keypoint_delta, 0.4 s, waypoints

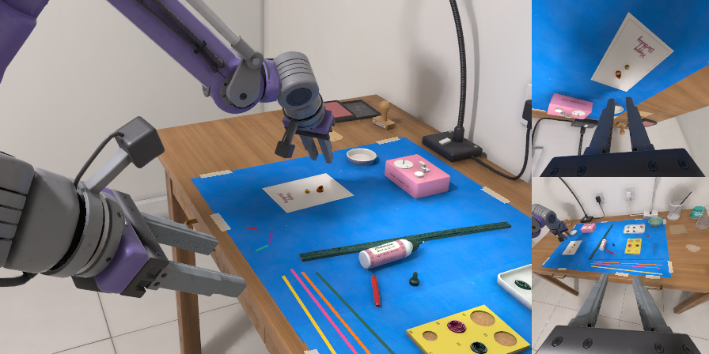R -45 330 456, 59 59 55, 51 25 -82, 44. L 106 510 1057, 26 81 53, -90 0 44, 20. Camera 1339, 0 47 88, 100 0 0

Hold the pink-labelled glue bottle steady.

R580560635497521485498509483 L501493500500499500500499500
